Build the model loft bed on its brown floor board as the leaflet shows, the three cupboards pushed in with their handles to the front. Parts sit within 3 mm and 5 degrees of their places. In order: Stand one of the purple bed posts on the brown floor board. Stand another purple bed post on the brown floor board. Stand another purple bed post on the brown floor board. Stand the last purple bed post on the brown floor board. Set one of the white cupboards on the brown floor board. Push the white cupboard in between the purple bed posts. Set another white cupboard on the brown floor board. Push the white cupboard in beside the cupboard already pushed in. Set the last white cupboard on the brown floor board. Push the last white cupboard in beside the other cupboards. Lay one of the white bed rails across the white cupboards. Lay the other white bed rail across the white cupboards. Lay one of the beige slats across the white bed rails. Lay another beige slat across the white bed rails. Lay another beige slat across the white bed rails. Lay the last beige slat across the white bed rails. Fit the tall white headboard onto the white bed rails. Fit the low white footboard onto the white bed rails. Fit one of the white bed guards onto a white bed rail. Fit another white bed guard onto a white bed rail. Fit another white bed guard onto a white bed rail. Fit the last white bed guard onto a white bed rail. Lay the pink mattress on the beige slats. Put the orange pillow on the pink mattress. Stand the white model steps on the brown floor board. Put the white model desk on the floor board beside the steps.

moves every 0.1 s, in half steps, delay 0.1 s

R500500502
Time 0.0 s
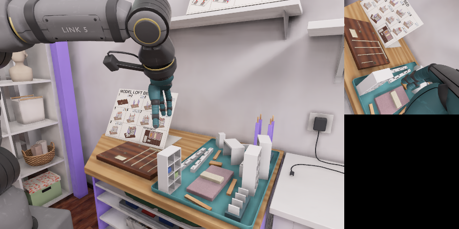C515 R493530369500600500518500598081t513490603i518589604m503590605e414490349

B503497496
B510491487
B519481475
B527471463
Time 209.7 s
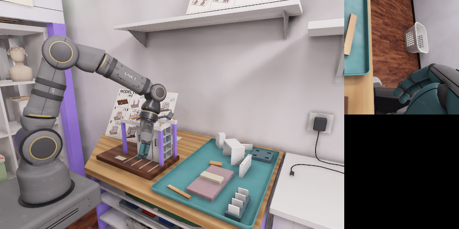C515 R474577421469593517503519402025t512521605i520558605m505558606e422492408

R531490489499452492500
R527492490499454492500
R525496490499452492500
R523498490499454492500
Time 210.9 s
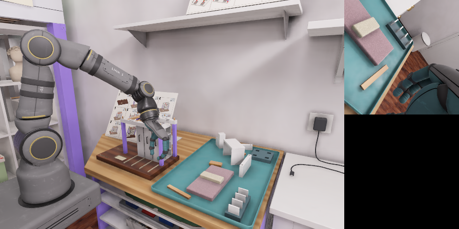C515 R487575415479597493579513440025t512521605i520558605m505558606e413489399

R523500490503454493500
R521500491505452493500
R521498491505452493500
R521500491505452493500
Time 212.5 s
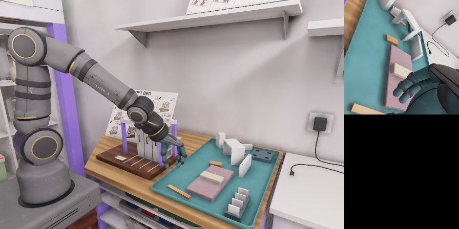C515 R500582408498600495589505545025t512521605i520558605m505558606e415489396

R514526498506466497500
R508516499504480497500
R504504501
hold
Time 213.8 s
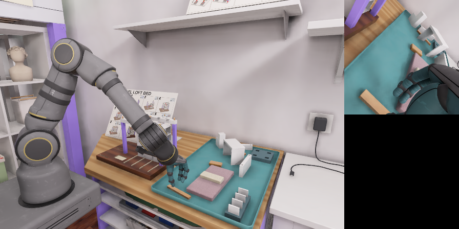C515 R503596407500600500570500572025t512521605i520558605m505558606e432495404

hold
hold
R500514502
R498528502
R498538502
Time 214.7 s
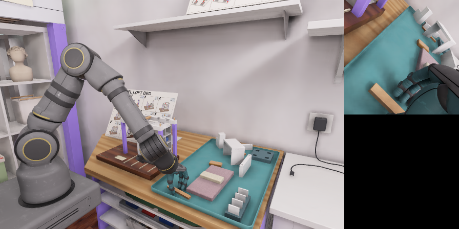C515 R503603407500600501570500572025t512521605i520558605m505558606e437498405

Rt500503500i500497500m500496500
Rt500505500i500495500m500494500
Ri500495500
Rt500506500i500495500m500494500
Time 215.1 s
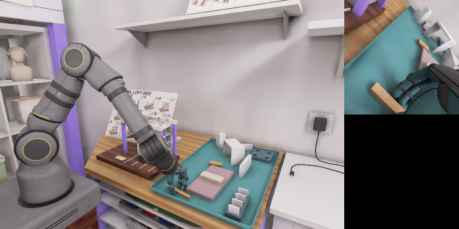C515 R503603407500600500570500572019t512522605i520555605m505554606e438499405

Rt500506500i500495500m500494500
Rt500507500i500495500m500494500
Ri500494500
Rt500503499m500500499
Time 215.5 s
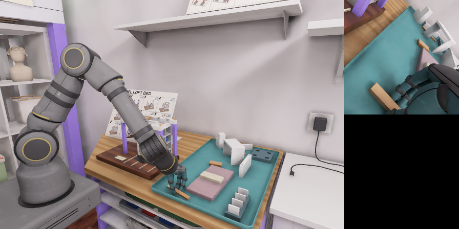C515 R503603407500600500570500572012t512525606i520550606m505549606e437499405

Rt501509498i499498499m500497498
Rt501509497
hold
Ri500498499
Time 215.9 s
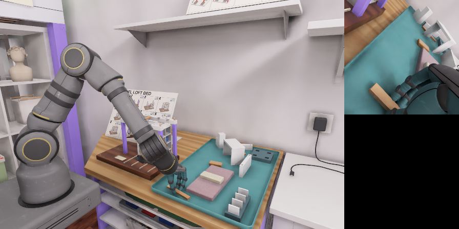C515 R503603407500600500570500572010t512526605i520549606m505549606e437499405

hold
hold
R500500502
hold
R500496502
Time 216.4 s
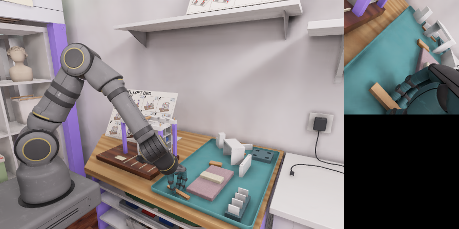C515 R503603407500600500570500572010t512526605i520549606m505549606e437499405

R500494500
R502488500
R502482500
R502476502
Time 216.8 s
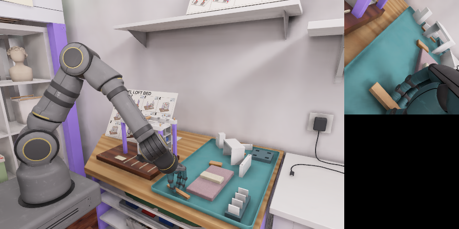C515 R503601407500600501570500572010t513526605i520550606m505549606e436498405

R500472500
R500480500
hold
hold
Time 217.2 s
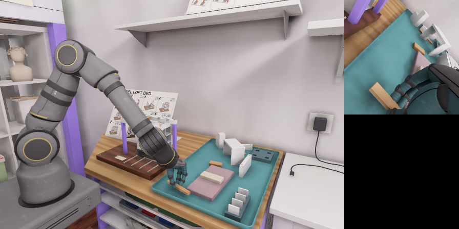C515 R503598407500600501570500572010t513526605i520550606m505549606e434496404

hold
R500478502
R500460502
R500444502
R500446500
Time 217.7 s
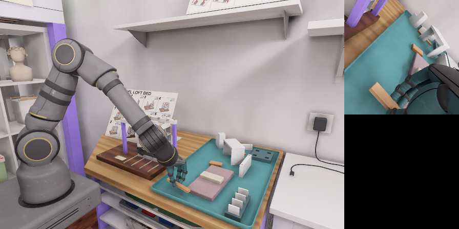C515 R503595407500600500570500572010t513526605i520550606m505549606e432495404

R500462500
R502480500
hold
hold
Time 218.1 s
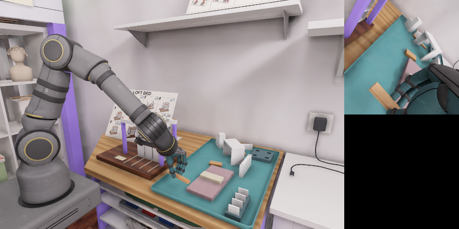C515 R503588407500600501570500572010t513526605i520550606m505549606e427493402

hold
hold
B501493500
B504482499
B507468499
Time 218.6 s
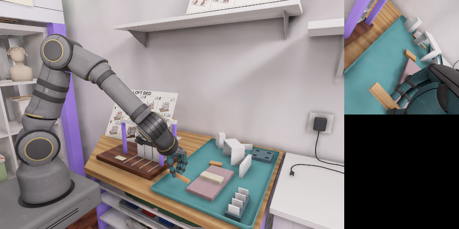C515 R504587407500600500570500572010t513526605i520550606m505549606e430493400

B510457498
B512447498
R502500500 B514440498
B514437498
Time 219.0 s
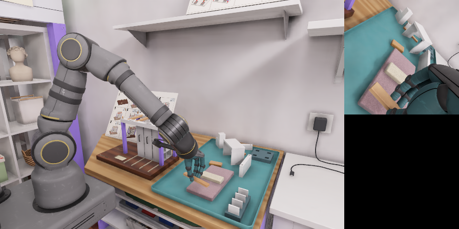C515 R523587399500600500570500571010t513526605i520550606m505549606e450493393

B514437498
B513440498
B512445498
B510454498
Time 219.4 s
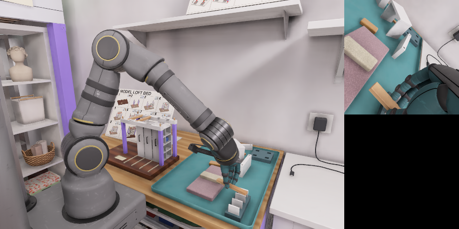C515 R545588390500600501570500571010t513526605i520550606m505549606e469493385

Rt500507499i499496499 B508465499
B505478499
hold
hold
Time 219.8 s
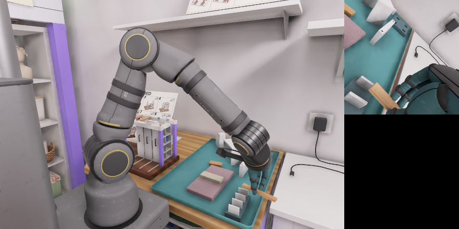C515 R560588383500600501571500571010t512526605i520549606m505549606e484493379

hold
hold
R498498502
R484484517500494500500
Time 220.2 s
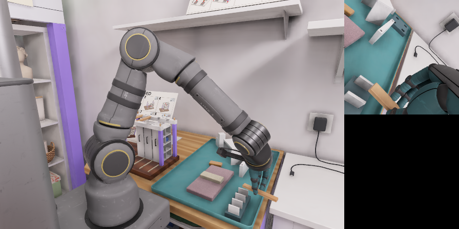C515 R560588384500600501571500571010t512526605i520549606m505549606e484493379

R467464534500486500500
R448444555500476500500
R434430567500470500500
R427422575500468500500
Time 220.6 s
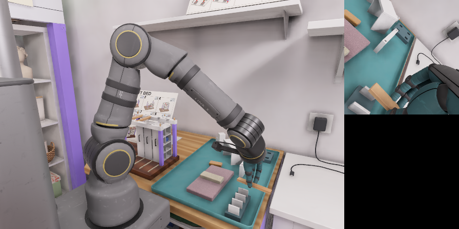C515 R554581390500600501564500577010t512526605i520549606m505549606e473489374

R423418577500466500500
R422416580500466502500
R420416582500464502500
R420418582498464502500
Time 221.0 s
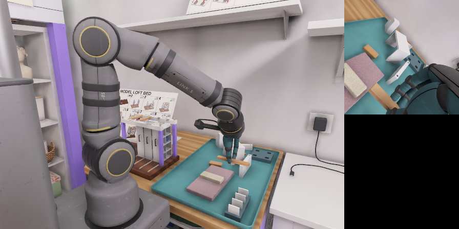C515 R541567403500600501548499588010t512526605i520549606m505549606e459489364

R418422582498462500500
R418430584500458500500
R416440584500454502500
R420454582500452502500
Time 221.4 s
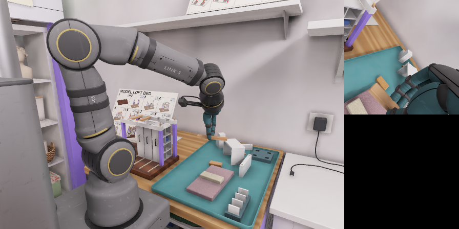C515 R528556415501600500530500595010t512526605i520549606m505549606e454490359

R423466577500450502500
R431480572500450502500
R434492569500450502500
R438498567502450502500
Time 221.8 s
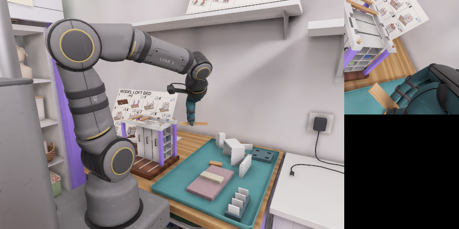C515 R513549430500600499498501600010t512526605i520549606m505549606e455490359

R438500565502450500500
R439500563502452500500
R439500563500452500500
R438500565500452502500
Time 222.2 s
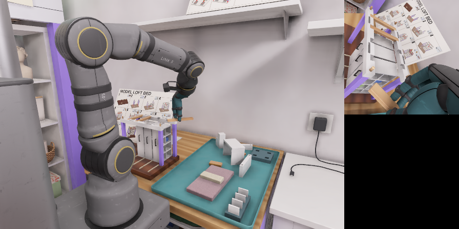C515 R503549441501600500469500595010t512526605i520549606m505549606e459489363

R438500565500450500500
R439500563500450500500
R439500563500450500500
R441500562502452502500
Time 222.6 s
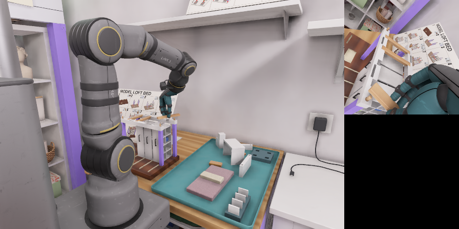C515 R492549451501600500443501582010t512526605i520549606m505549606e463488372

R441500560502452502500
R445506558502454502500
R449512551500458500500
R464528538500468500500
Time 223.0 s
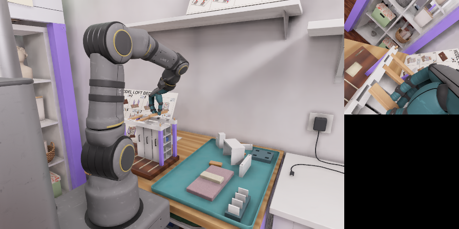C515 R483549461500600500424500565010t512526605i520549606m505549606e465489379

R477538522500480500500
R491534509
hold
hold
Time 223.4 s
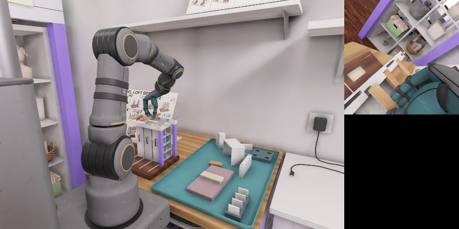C515 R478555466500600500415500553010t512526605i520549606m505549606e467490386

R502500500
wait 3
Rt502507498i500497499
hold
R504500497
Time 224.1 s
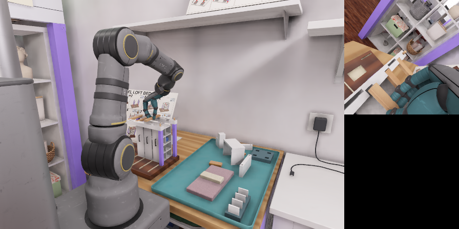C515 R478555466500600500415500553010t513526605i520549606m505549606e467490386

hold
hold
R502498500
hold
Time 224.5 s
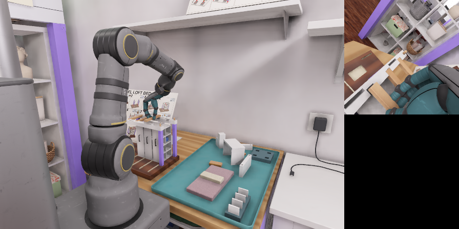C515 R478555465500600500415500553010t513526605i521549606m505549606e467490386

hold
R500502500
R500506500
R500508500
R500508502
R500508502
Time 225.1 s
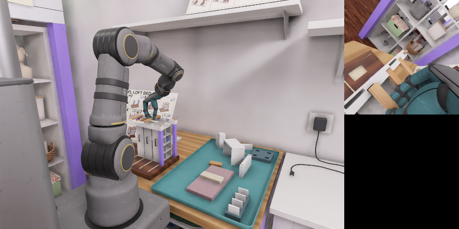C515 R478556465500600500415500553010t513526605i521549606m505549606e467490387

R500510500
R502510500
R502510500
hold
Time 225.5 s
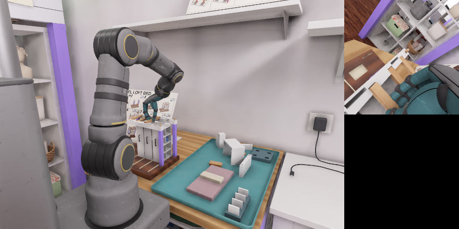C515 R478558466500600500415500553010t513526605i521549606m505549606e467490387

Rt500507498m500497499
hold
hold
hold
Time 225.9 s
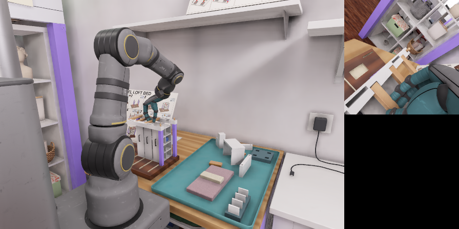C515 R478559466500600500415500553010t513526605i521549606m506549606e467490387

R502502500
Rt500505499i499498499m500497499
R502502498500500502500t500502500i500499500m500499500
Rt500499500i500501500m500501500
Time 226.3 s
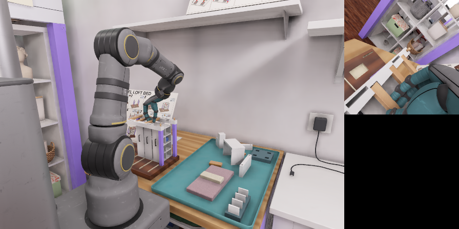C515 R478559466500600500415500553011t513526605i520549605m506549606e467490387

Rt500499500i500501500m500502500
Rt500498500i500502500m500502500
Rt500498500i500503500m500503500
Rt500495500i500506500m500507500
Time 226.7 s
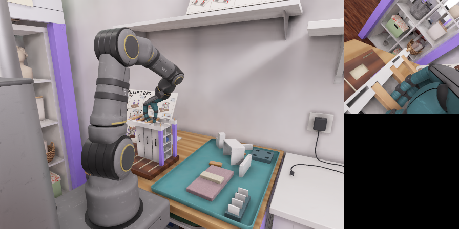C515 R478559465500600500415500553015t512524605i520551606m506551606e468490387

Rt500496499i500507499m500507499
Rt500498499
Ri500502500
hold
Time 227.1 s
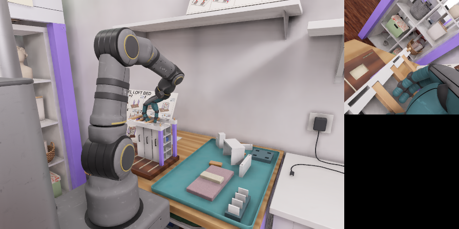C515 R478559465500600500415500553025t512520605i520558605m506558605e468490387

hold
R504476501500506500500
R508450501500512500500
R514422502500524500500
R521410503502534502500
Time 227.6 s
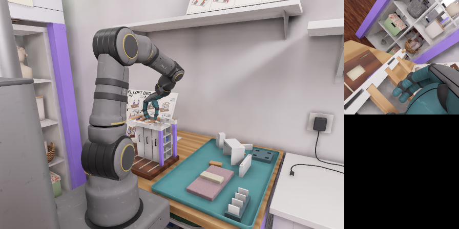C515 R479552466500600500419500558025t512521604i520558605m506558605e467490385

R527404504502542502500
R531404503503544504500
R535412502502546502500
R537424504502546502500
